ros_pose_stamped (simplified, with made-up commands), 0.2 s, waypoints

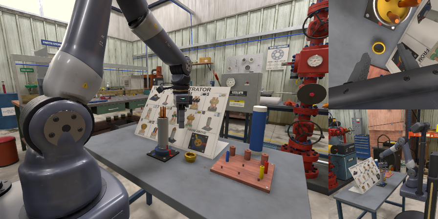R 470 -36 153, 1 0 -100, 76 65 1, 56. Base. Camera -39 -364 319, 76 62 -18, 63 -78 -1
pose: {position: {x: 0.4703, y: -0.0360, z: 0.1526}, orientation: {x: 0.418, y: 0.908, z: 0.003, w: 0.004}}
gripper: {position: 0.0558}
base: {forward: 0.0000, left: 0.0000, turn_left: 0.000}

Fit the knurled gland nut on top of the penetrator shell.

pose: {position: {x: 0.4748, y: -0.0636, z: 0.1087}, orientation: {x: 0.348, y: 0.938, z: 0.001, w: 0.004}}
gripper: {position: 0.0608}
base: {forward: -0.0001, left: 0.0000, turn_left: 0.000}
